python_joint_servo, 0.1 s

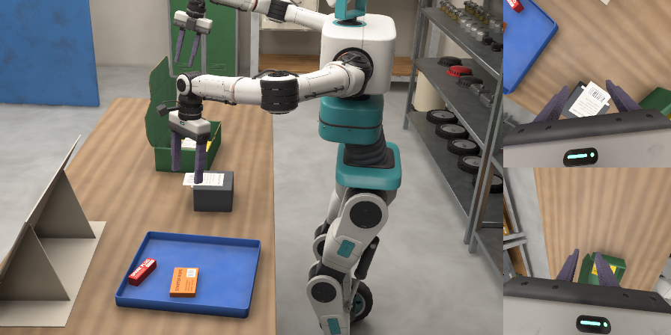R joints 98 27 -79 59 -93 91 -62, 647 -201 264, 24 11 -96, -97 -5 -24, 40. L joints 103 62 -110 98 -91 80 -90, 480 367 116, 6 7 -100, 80 -60 0, 92. Torso joints 386. Base. Camera 58 1769 868, 15 -88 -45, -98 -18 2
right.servo_j([1.704, 0.479, -1.379, 1.033, -1.628, 1.585, -1.078])
right.gripper.move(0.040)
left.servo_j([1.791, 1.074, -1.914, 1.718, -1.582, 1.404, -1.576])
left.gripper.move(0.092)
torso.move(0.386)
base.move(0.000, 0.000, 0.000)

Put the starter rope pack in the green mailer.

right.servo_j([1.703, 0.479, -1.379, 1.033, -1.629, 1.584, -1.077])
left.servo_j([1.788, 1.181, -1.914, 1.696, -1.606, 1.420, -1.596])
